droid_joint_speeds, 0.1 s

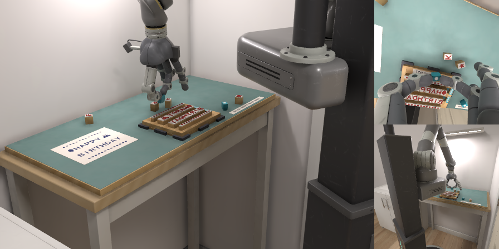R joints -43 43 -20 114 15 30 50, 513 198 939, 5 -6 -100, 64 -76 8, 14, tips 0 -21 158, 30 96 176, 0 17 160, -30 97 175. Torso joints 902. Base. Camera -675 661 1387, 84 -38 -39, -42 -91 -1

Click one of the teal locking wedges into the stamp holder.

[-0.20, 0.11, -0.42, 0.03, 0.44, 0.31, 1.01, 1.00, 0.000, 0.000, 0.000, 0.000, 0.000, 0.000, 0.000, 0.000, 0.000, 0.000, -0.015, 0.006, 0.000, 0.000, 0.000, 0.00]
